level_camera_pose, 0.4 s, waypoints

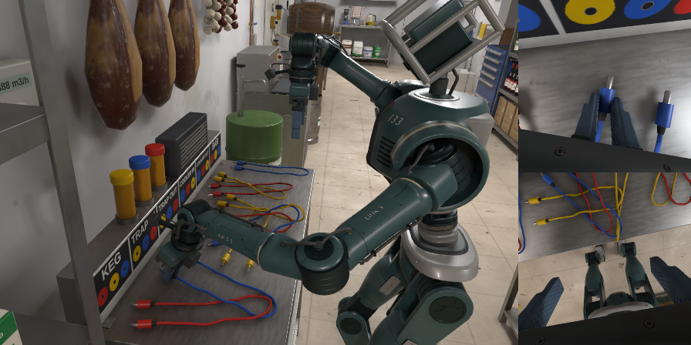R 113 327 1014, 0 100 0, 19 0 98, 110. L -196 632 781, -35 91 22, 53 0 85, 16. Base. Camera 647, 1 42 91, 100 -3 0
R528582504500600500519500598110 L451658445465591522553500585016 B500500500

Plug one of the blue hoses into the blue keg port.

L451652444464591520548500588000
